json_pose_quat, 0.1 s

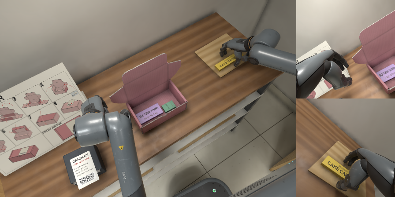R 603 -368 33, 0 0 -100, 99 14 0, 62, tips 17 7 124, 27 85 125, 6 86 125, -13 40 67. L 516 247 199, 8 -14 -99, -99 -9 -7, 33, tips 17 -22 123, 26 -71 124, 6 -72 124, -13 -40 67. Base. Camera 158 201 858, 46 -15 -88, -43 -90 -7
{"right": {"position": [0.603, -0.368, 0.033], "rotation": [0.002, 0.654, 0.756, 0.001], "gripper": 0.062, "thumb": [0.017, 0.007, 0.124], "index": [0.027, 0.085, 0.125], "middle": [0.006, 0.086, 0.125], "ring": [-0.013, 0.040, 0.067]}, "left": {"position": [0.516, 0.247, 0.199], "rotation": [0.022, 0.735, -0.674, 0.078], "gripper": 0.033, "thumb": [0.017, -0.022, 0.123], "index": [0.026, -0.071, 0.124], "middle": [0.006, -0.072, 0.124], "ring": [-0.013, -0.040, 0.067]}, "base": [0.000, 0.000, 0.000]}

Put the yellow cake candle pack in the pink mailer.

{"right": {"position": [0.602, -0.368, 0.022], "rotation": [0.003, 0.655, 0.756, 0.001], "index": [0.027, 0.086, 0.125], "ring": [-0.013, 0.040, 0.066]}, "left": {"thumb": [0.017, -0.023, 0.123]}}
